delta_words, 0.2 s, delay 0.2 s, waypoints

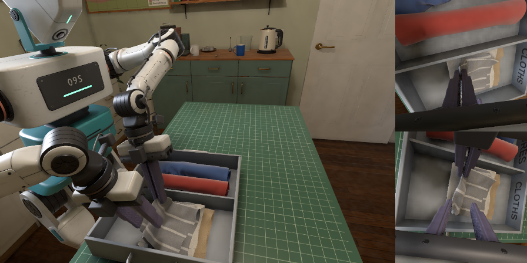R -138 424 330, 29 93 22, 95 -24 -21, 44. L -123 437 414, 18 95 -25, 95 -24 -22, 4. Base. Camera 508, -3 50 87, 100 5 0

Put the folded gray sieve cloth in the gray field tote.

R left 4 up 36 near 9 cw 1 L right 0 tipaway 0 open 2 B500500500
